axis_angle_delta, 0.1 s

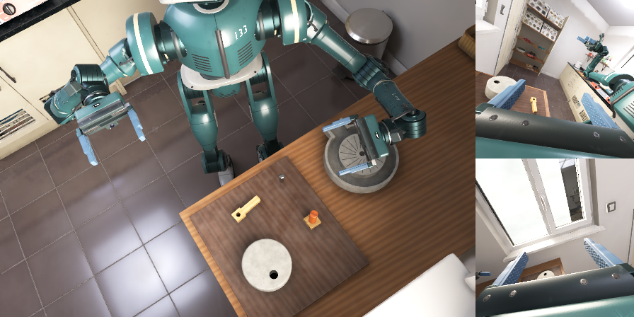R 436 -278 507, 96 26 -7, 26 -96 -6, 110. L 482 232 332, 9 -99 -9, -95 -11 29, 110. Base. Camera 873 4 1274, -41 -2 -91, 18 98 -11

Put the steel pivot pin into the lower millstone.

right position: 0.0 0.0 0.0
left position: 0.0 0.0 0.0
base: 2.1 -2.7 -1.5
